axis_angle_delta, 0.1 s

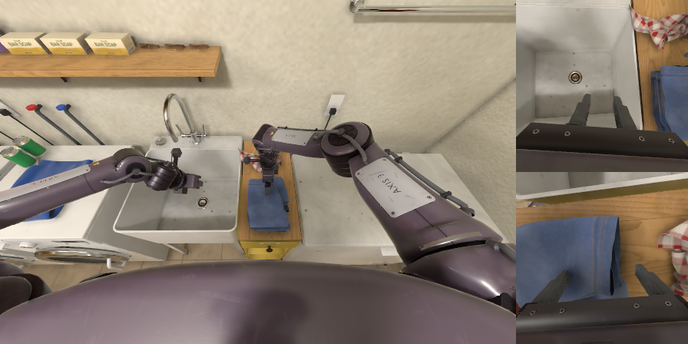R 536 -39 942, -11 0 -99, 99 2 -11, 110. L 472 253 1047, 41 -10 -91, -13 -99 5, 36. Base. Head 0 56. Camera 128 3 1642, 56 0 -83, 0 -100 0

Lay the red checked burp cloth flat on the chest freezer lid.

right position: 0.2 -0.2 2.1; rotation: 0.05 -1.00 0.00 3.7
left position: 0.0 0.0 0.0
base: 0.0 0.0 0.0
